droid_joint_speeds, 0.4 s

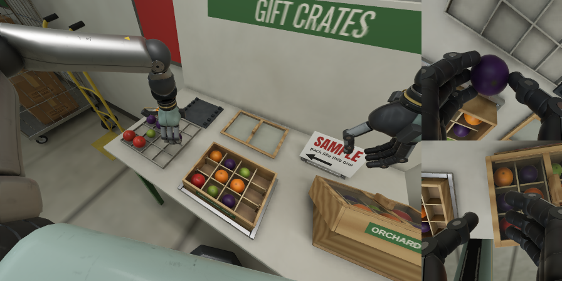R joints 150 51 -133 119 -81 34 -108, 439 -311 276, -1 0 -100, -26 -97 0, 30, tips 0 -24 144, 23 23 146, 0 23 146, -23 23 146. L joints 115 41 -118 106 -74 14 -20, 522 241 129, 0 1 -100, 99 14 0, 41, tips 0 27 144, 23 -21 145, 0 -31 147, -23 -23 146. Torso joints 737. Base. Camera 130 15 609, 63 13 -77, 20 -98 0

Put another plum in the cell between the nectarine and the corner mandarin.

[0.00, 0.00, 0.00, 0.00, 0.00, 0.01, 0.00, 0.76, 0.000, 0.000, 0.000, 0.000, 0.000, 0.000, 0.000, 0.000, 0.000, 0.000, 0.000, 0.000, 0.00, -0.38, 0.12, 0.31, 0.12, 0.00, 0.71, 0.80, 0.000, 0.000, 0.000, 0.000, 0.000, 0.000, 0.000, 0.000, 0.000, 0.000, 0.000, 0.000, -0.003, 0.000, 0.000, 0.000]
